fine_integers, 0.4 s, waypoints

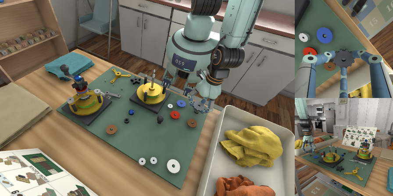R 334 177 64, 1 0 -100, -25 97 0, 48, tips 0 -32 146, 27 15 146, -27 15 146. Base. Camera 821 136 553, -60 -27 -75, -49 87 8
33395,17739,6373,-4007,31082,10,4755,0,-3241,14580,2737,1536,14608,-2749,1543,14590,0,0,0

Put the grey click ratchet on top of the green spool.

35078,7423,17862,-4002,31107,4,3298,0,-2120,14227,1191,680,14038,-1297,793,14060,-24,-27,0
